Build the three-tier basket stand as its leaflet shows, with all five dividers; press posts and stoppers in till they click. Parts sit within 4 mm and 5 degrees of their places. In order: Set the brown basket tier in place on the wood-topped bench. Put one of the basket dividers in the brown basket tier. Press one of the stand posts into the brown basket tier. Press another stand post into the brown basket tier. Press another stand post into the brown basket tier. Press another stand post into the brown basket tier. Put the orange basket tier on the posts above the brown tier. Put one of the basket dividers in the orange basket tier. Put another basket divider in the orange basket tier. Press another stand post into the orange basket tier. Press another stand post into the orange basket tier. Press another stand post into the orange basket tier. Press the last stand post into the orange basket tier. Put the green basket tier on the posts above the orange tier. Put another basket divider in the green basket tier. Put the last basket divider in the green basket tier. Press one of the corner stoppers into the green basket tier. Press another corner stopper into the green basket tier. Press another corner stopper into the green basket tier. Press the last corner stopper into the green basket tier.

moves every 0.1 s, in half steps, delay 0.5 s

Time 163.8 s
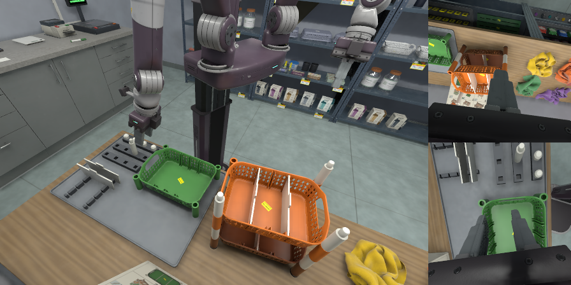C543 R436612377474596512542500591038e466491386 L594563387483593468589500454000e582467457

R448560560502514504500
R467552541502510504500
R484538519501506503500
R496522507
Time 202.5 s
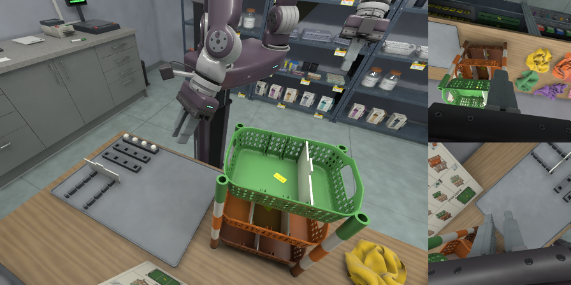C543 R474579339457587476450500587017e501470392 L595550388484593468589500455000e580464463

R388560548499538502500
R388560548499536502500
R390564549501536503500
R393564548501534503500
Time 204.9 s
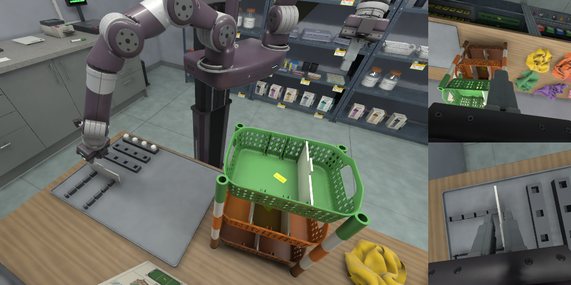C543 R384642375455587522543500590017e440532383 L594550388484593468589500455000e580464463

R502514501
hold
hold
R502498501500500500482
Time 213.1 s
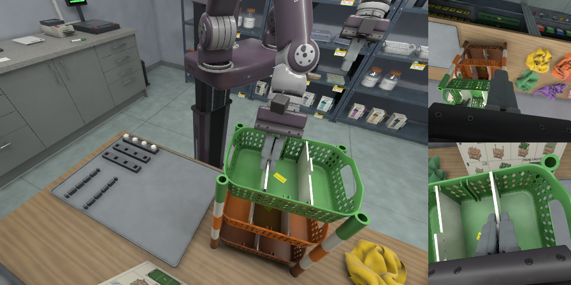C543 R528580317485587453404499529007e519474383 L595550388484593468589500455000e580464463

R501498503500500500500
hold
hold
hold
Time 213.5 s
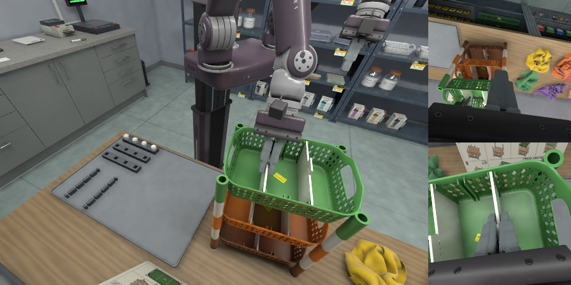C543 R528582317485587453404499529007e519476382 L595550388484593468589500455000e580464463

hold
hold
R501498503500500500510
hold
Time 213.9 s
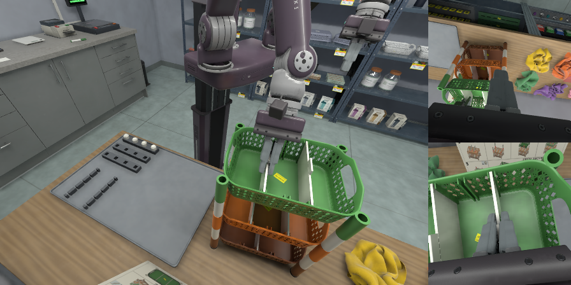C543 R528582317485587453404499529007e520476383 L595550388484593468589500455000e580464463

hold
R498490503
R498478503
R497454505
R494430506500502500500
R470420515500510500500
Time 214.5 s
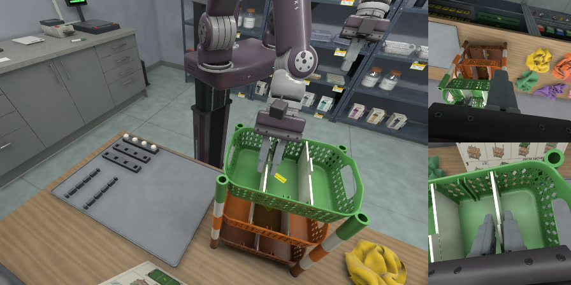C543 R528582317485587453404499529017e520476382 L595550388484593468589500455000e580464463

R436424534503522499500
R407454552503534499500
R392496562503542499500
R386528568503548499500
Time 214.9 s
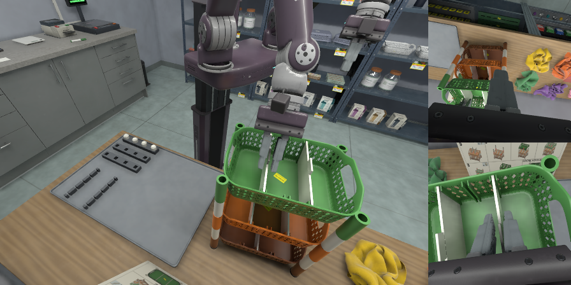C543 R528577317485587452404499529017e518473385 L595550388484593468589500455000e580464463

R390544570502552501523
R395554573502554501500
R400558576502556501500
R404562580503558499500
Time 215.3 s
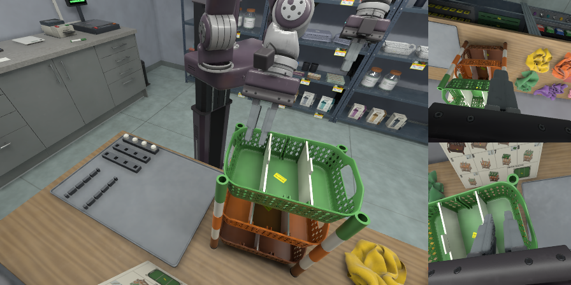C543 R516563324479587456409500542017e511464396 L595550388484593468589500455000e580464463

R408564581503556499500
R411568585502558501500
R415570585502558501500
R419572587500556500500
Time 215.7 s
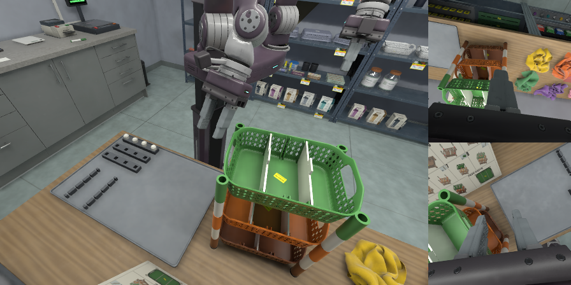C543 R493572338466588467431500572040e505465398 L595550388484593468589500455000e580464463

R423572587500554500500
R427572589500554500500
R431574589500552500500
R436576590500548500500
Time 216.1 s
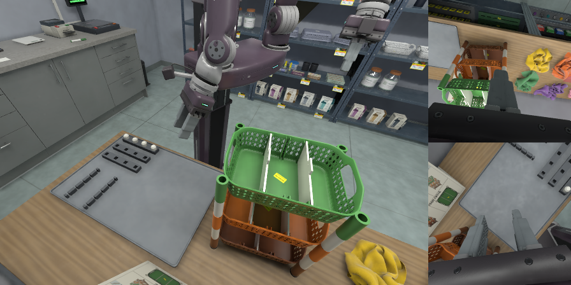C543 R473586355457589485467500594040e500472393 L595550388484593468589500455000e580464463

R438576589500546500500
R440580590500544500500
R446582589499540502500e431578520 Le500498500
R451586587499534502500e424582518 Le500496500
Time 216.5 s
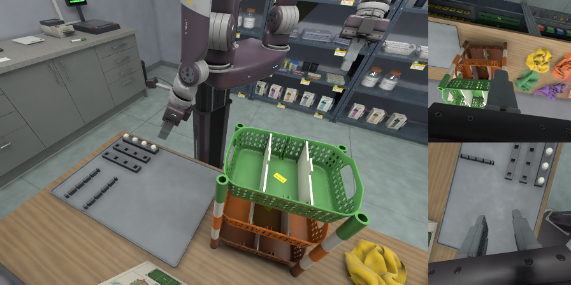C543 R455604376456589506512499599040e485488389 L594550388484593468589500455000e580464463

R456590579499530502500e422586519 Le500496500
R463590567499524502500e434588522 Le500496500
R476582549499516502500e459582522 Le501496498
R489564531499508502500
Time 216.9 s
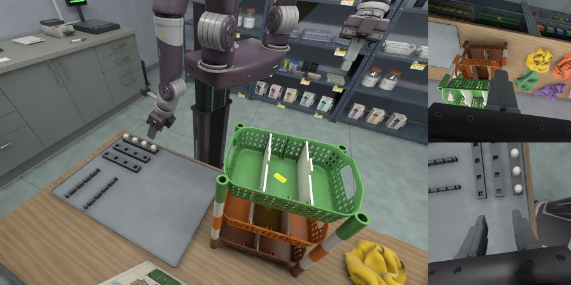C543 R443620392461590519541499591040e474500391 L594550388484593468589500455000e580464463

R498540515501504503500
R501522505
R502508501500500500500
hold
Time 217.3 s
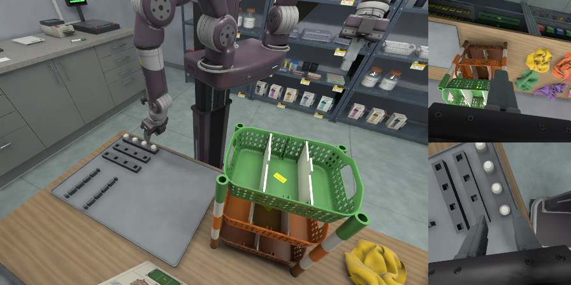C543 R433640408466590527561499580040e458518395 L594550388484593468589500455000e580463463

hold
R502500501
R502506501
R502514501
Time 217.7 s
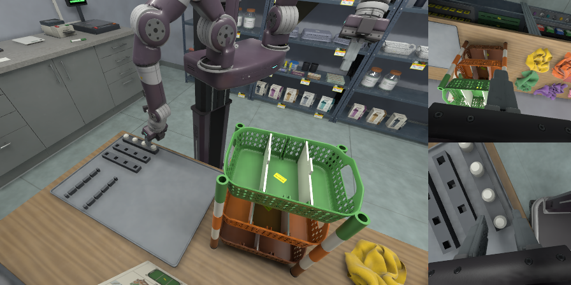C543 R431650412467590529564499577040e454529397 L594550388484593468589500455000e580463462

R500526500
R500534500
R500528500
R501518498
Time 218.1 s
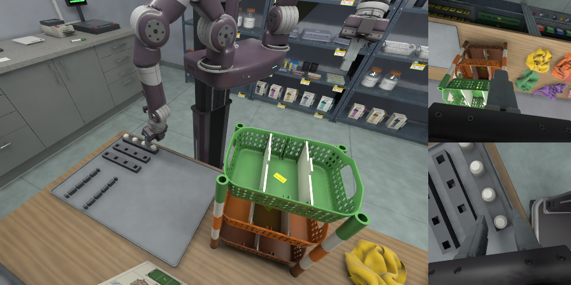C543 R431651412467590529564499577040e454529397 L594550388484593468589500455000e580463462

R502508501
hold
R502498501
hold
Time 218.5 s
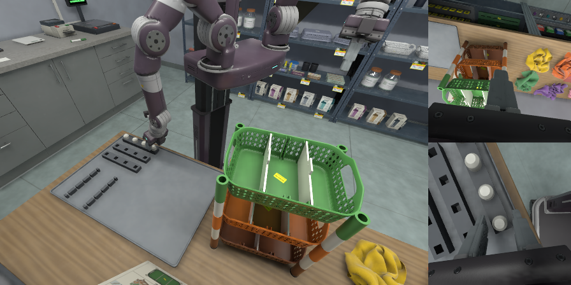C543 R431657412467590529564499577040e454535397 L594550388484593468589500455000e580463462

R500498500499498502460
hold
R502498501500500500500
hold
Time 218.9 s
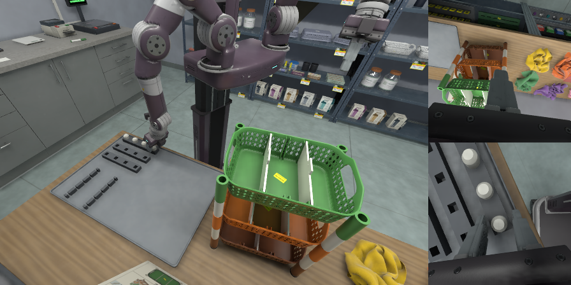C543 R431659412467590529564499577040e454538397 L594550388484593468589500455000e580463462

hold
hold
R501486503
R502468501
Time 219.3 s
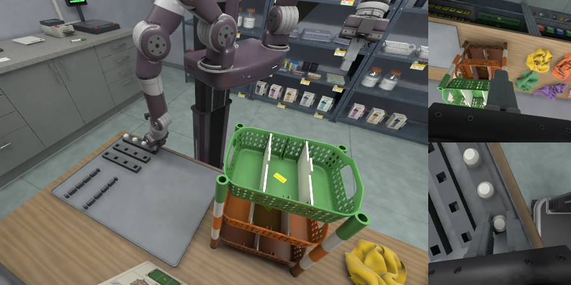C543 R431659412466590528563500577023e454538397 L594550388484593468589500455000e580463462

R503444499
R505422499 Le499506502
R514402485500496500500
R523388469500490500500
R534388455501484498500
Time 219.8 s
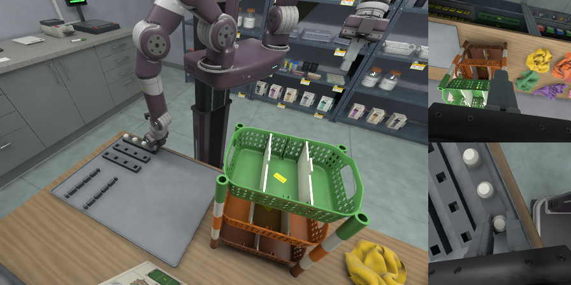C543 R431658412466590528563499577023e454537397 L594550388484593468589500455000e580463462

R544398445501480498500
R550406434501476498500
R556410428501472498500
R561416424501468498500
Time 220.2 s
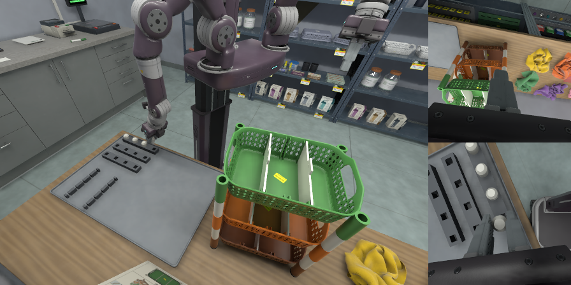C543 R433642410465590527562500578023e457521397 L594550388484594468589500455000e580463463

R564422422501466498500
R568428419501462498500
R570428416499458497500
R573432415499456497500
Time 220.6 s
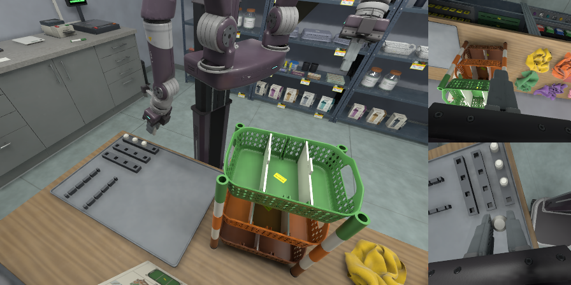C543 R441619398461590522550501587023e470498392 L594550388484593468589500455000e580463463

R577436416501454498500
R579438417501454498500
R579440417499452497500
R584440417498450499500
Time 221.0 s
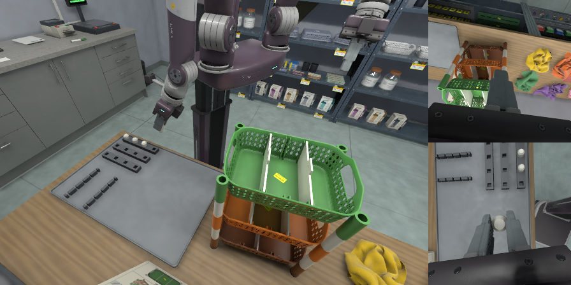C543 R454601381457589512526500597023e485482388 L594550388484593468589500455000e580463463

R585438418498448499500
R587440419501448498500
R589442420501446498500
R592442422498446499500
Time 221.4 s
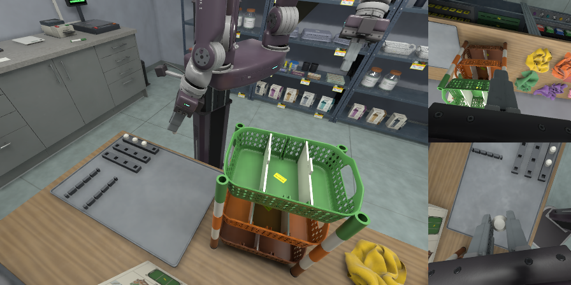C543 R470587362456590497493499600023e498470390 L595550388484593468589500455000e580463463

R594444423498446499500
R597446425498448499500
R599448426498448499500
R602450425499448497500
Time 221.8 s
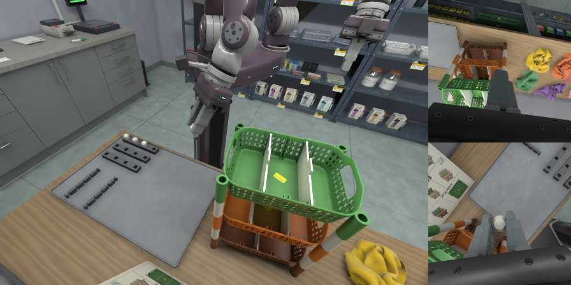C543 R488574344460590481456499590023e505465393 L595550388484593468589500455000e580463463

R604454426499448497500
R606458430498450499500
R609464432497450498500
R614474432497452498500
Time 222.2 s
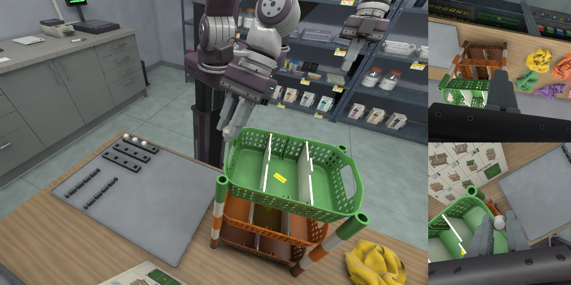C543 R508562326470590468425499566023e510463394 L595550388484593468589500455000e580463463

R616486433498456499500
R610512439498460499500
R599538447498466496500
R572560464498476496500
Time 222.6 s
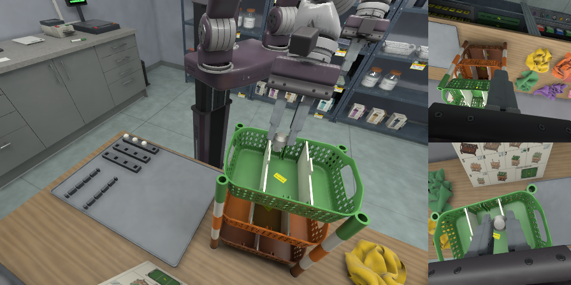C543 R530553310485590460406499534023e515466389 L595550388484593468589500455000e580463463

R542568480498486499500
R519556495
R506536501
R501516503
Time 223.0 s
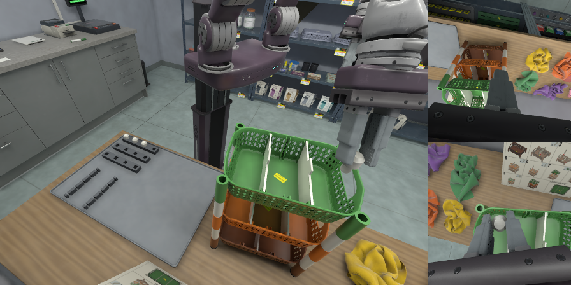C543 R554551295498590457400499502023e524475378 L595550388484593468589500455000e580463463

hold
hold
hold
R500498504
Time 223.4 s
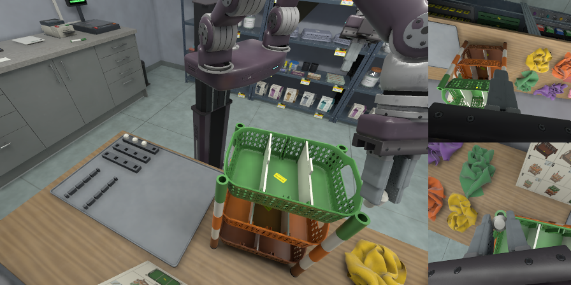C543 R565564289504590457400500491023e531485370 L595550387484593468589500455000e580463463

hold
hold
hold
R499500502
R499502497498500499500
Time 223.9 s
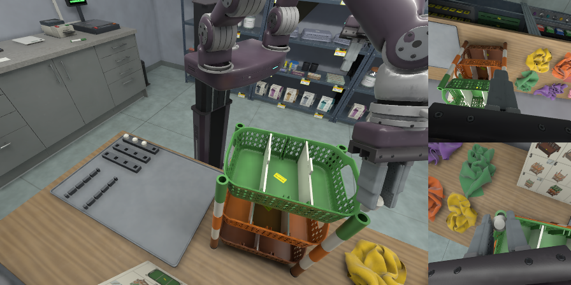C543 R565567289504590457400500491023e531486370 L595550388484593468589500455000e580463463

R500504496
R500506496
R500506493
R500506496
R500506500
R500508504
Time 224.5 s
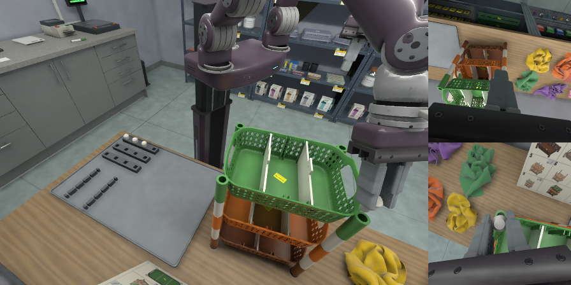C543 R565567289504590456400500491023e531486369 L595550388484593468589500455000e580463463

R500508504
R500508504
R501510503
R501510503
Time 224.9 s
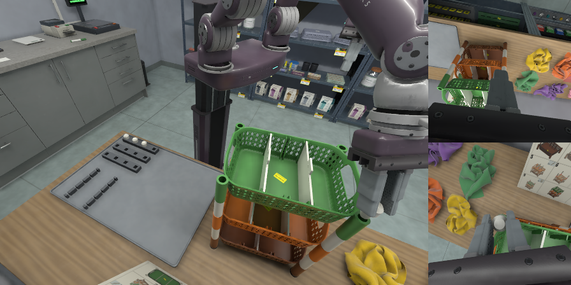C543 R565569287505590456400501491023e531488368 L595550388484593468589500455000e580463463

R498508503
R498508503
R501508503
R501508503
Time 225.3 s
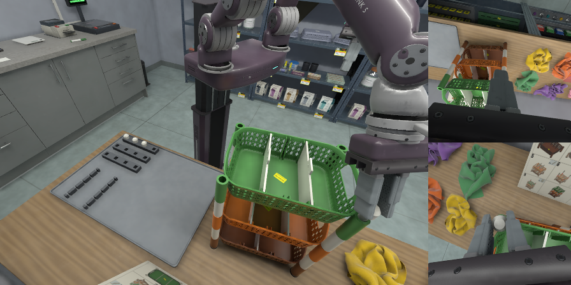C543 R565571287505590456400501491023e532488368 L595550388484593468589500455000e580463463

R500510504
R498514503
R498520503
R498524503502500501500
